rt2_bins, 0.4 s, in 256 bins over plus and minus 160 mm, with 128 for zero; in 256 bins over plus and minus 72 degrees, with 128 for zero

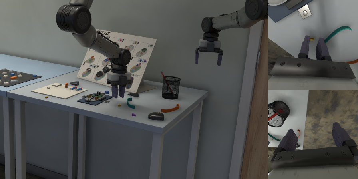R 54 -265 197, 0 0 -100, -43 -90 0, 94. L 76 168 50, -2 0 -100, 13 -99 0, 22. Base. Camera -1479 734 542, 89 -37 -27, -36 -93 6

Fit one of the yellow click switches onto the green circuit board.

0 128 128 128 128 128 128 0 128 128 123 128 127 128 197 128 128 128
